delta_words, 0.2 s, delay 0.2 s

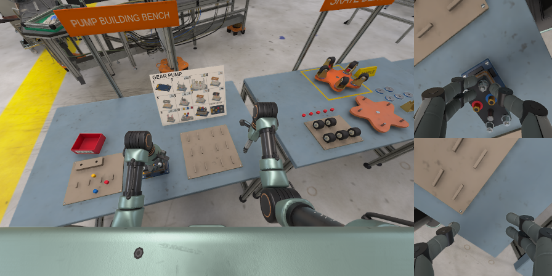R 213 655 399, 0 100 0, 58 0 81, 69, tips 0 -44 146, 12 43 147, -12 43 146. L -228 682 310, 3 99 10, -37 10 -92, 18, tips 0 19 145, 12 -17 147, -12 -17 146. Base. Head 0 56. Camera 777, 0 83 55, 100 0 0

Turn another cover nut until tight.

R right 0t500500500i500500500m500500500 L left 7 up 10 near 1 ccw 7 close 1t500499500i500500500m500500500 B500500500 E501500
